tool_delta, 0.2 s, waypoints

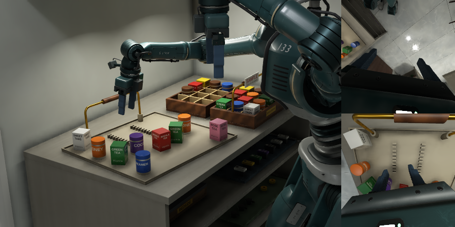R -171 648 1829, -15 99 8, 46 0 89, 53. L 88 339 1229, 0 100 0, 7 0 -100, 110. Base. Camera 776, -1 35 94, 100 3 0

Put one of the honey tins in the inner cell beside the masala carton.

R503445500501503498500 L500500500
